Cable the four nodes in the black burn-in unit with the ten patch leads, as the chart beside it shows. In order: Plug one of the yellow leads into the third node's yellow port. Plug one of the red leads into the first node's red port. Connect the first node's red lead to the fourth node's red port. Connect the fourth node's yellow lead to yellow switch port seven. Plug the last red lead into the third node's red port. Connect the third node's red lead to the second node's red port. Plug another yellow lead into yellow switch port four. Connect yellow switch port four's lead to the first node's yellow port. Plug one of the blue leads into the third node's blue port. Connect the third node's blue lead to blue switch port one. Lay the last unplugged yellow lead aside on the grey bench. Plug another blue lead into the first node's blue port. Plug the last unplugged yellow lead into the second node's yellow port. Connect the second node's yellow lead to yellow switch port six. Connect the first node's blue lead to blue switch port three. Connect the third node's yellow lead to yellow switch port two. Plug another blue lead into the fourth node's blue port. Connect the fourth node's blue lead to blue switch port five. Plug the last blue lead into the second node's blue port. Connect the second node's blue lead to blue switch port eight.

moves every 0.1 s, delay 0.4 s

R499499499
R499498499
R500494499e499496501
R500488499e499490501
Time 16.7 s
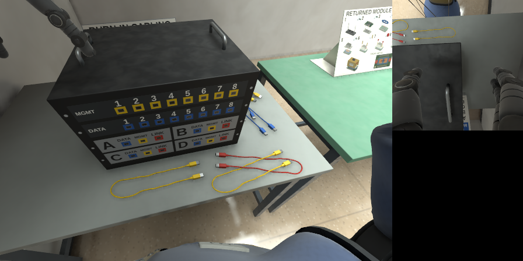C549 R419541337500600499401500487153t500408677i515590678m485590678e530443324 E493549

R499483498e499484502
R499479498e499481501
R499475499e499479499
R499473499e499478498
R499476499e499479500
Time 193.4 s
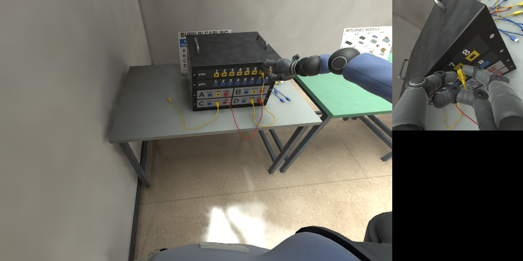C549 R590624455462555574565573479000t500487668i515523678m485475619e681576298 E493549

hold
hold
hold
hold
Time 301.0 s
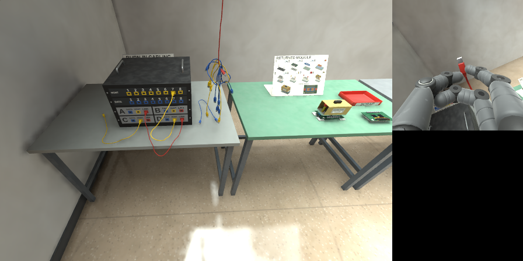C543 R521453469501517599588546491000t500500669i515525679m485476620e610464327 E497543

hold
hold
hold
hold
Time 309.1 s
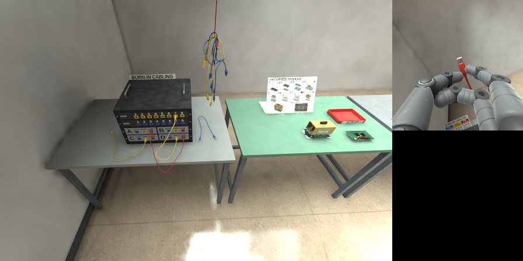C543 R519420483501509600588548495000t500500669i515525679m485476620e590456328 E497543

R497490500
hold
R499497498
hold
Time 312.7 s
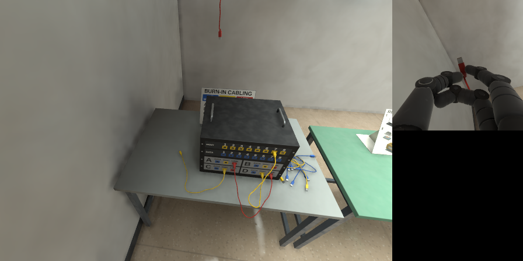C543 R518411486501508600588548495000t500500669i515525679m485476620e580455331 E497543

B530537510
B528534509
B524530508
B520524507
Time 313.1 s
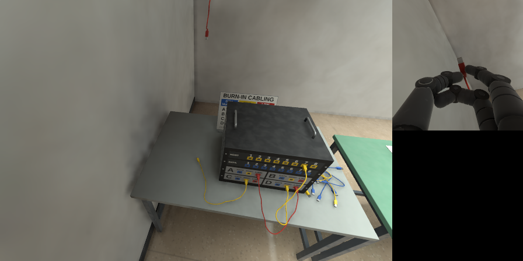C543 R519411486501508600588548495000t500500669i515525679m485476620e584455328 E497543

B516519506
B512515504
B508510502
hold
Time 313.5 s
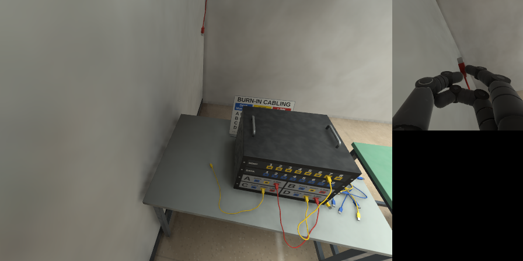C543 R519411486501508600588548495000t500500669i515525679m485476620e583455329 E497543

hold
hold
hold
E489504
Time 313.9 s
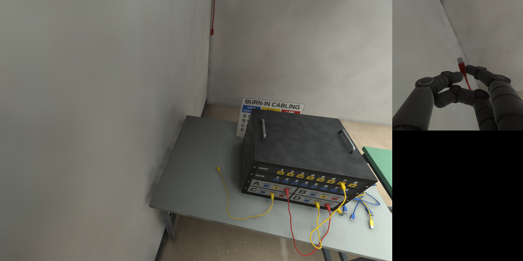C543 R519411486501508600588548495000t500500669i515525679m485476620e585455328 E497543

E470510
E456514
E460513
R501497496
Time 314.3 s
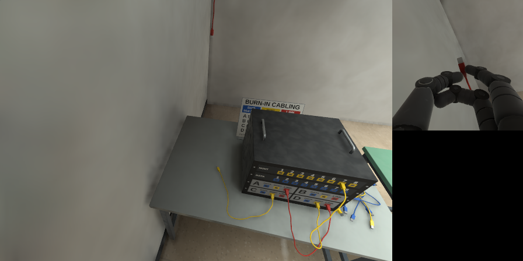C543 R519411486501507600588548495000t500500669i515525679m485476620e583455329 E497543

hold
hold
hold
hold
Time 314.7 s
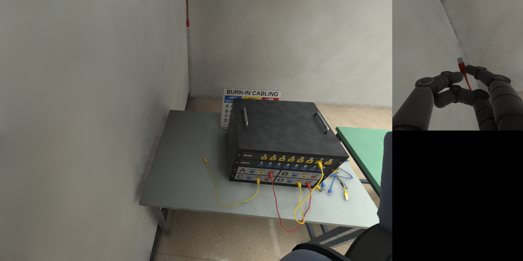C546 R482411487487508599587548508000t500500669i515525679m485476620e569454340 E489545

hold
hold
hold
hold
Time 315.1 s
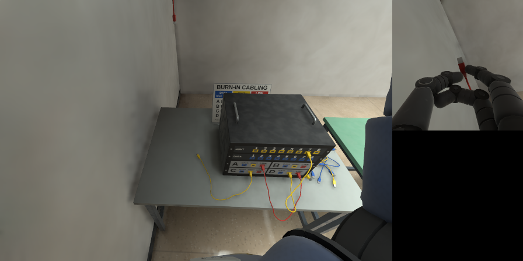C546 R472410486483508598587548511000t500500669i515525679m485476620e564454343 E486546

hold
hold
hold
hold
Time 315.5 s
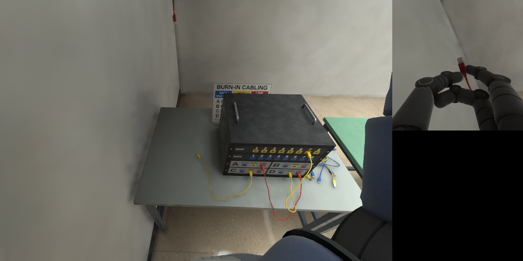C546 R472410486483508598587548511000t500500669i515525679m485476620e564453343 E486546

R497509497499500500500
R496520496498500499500
R494534496497500498500
R492543495496500498500
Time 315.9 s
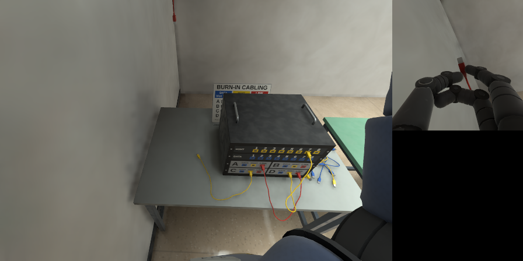C546 R472410486483508598587548511000t500500669i515525679m485476620e564453343 E486546

R491550495494499498500
R491552495494499498500
R490551495494499498500
R490551494494500498500
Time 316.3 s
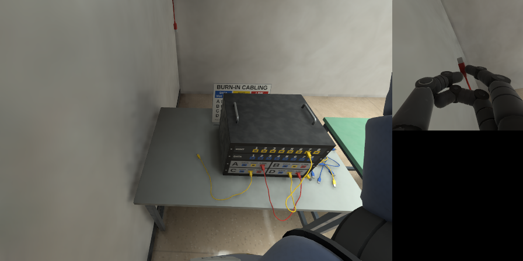C546 R471419485484510598588547510000t500500669i515525679m485476620e567456345 E486546

R491552494494500498500
R491551494494499498500
R491552495494499498500e503515512
R492551496494500498500
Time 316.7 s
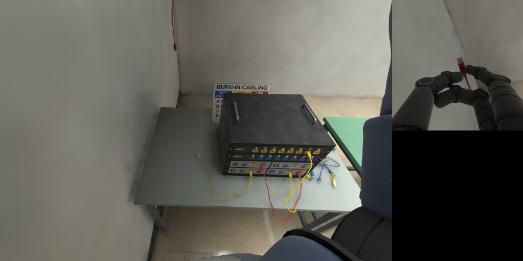C546 R467444484483519597589545507000t500500669i515525679m485476620e572461349 E486546

R491552495494500498500
R491552495494499498500
R491552495494499498500
R491552495493499498500
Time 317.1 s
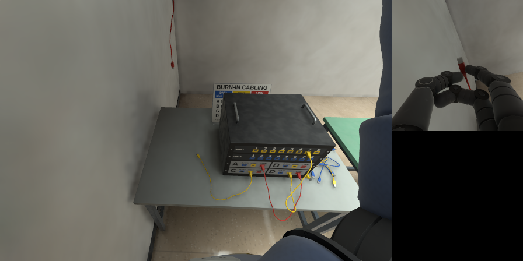C546 R464467482483527595590543504000t500500669i515525679m485476620e574467353 E486546

R491552495494500498500
R491552495494500498500e495517512
R491552495494499498500
R491551495494499498500
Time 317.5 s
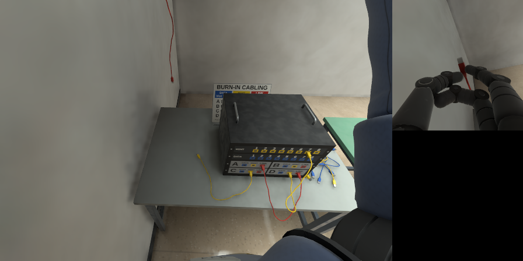C546 R461491481483535592591541501000t500500669i515525679m485476620e575474358 E486546

R492551495494500498500
R491552495494500498500
R491552495494499498500
R491552496494499498500e493521512
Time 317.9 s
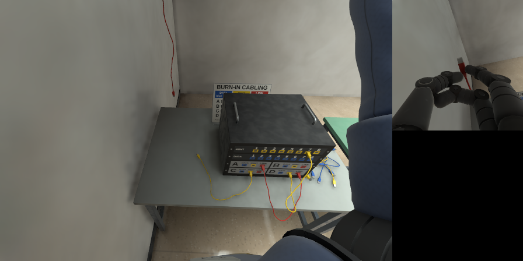C546 R458514480483544588592539498000t500500669i515525679m485476620e573480363 E486546

R492553495494499498500
R491551493494499498500
R492551491494500498500
R492551490494500498500
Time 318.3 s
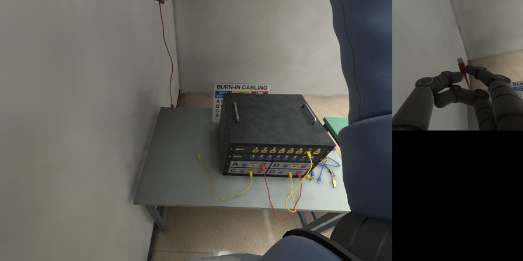C546 R455537478484551584593536496000t500500669i515525679m485476620e571489368 E486546

R492550488494499498500
R492551484493499498500e490520509
R493549481493500498500e490520508
R493548479492500498500e490522509
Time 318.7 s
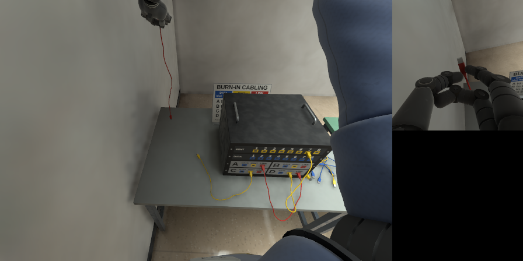C546 R452560476485559579594533493000t500500669i515525679m485476620e567497373 E486546

R494548477492500497500
R494547475492499497500
R494545472492499498500
R495543470492500498500
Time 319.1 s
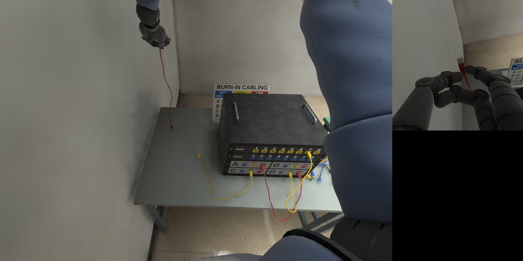C546 R449582469487567573595529491000t500500669i515525679m485476620e564505376 E486546

R496542467491500498500
R495542465491500497500
R496540465491500497500e489519505
R496541464491500498500e491517504
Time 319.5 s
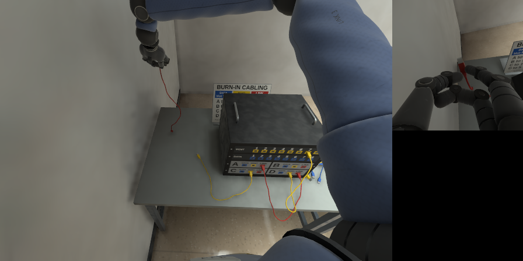C546 R447603459488575565596525488000t500500669i515525679m485476620e561513379 E486546

R497540465492500498500e491521505
R497540465492500498500e492523505
R498541464492500498500
R499540465492500498500
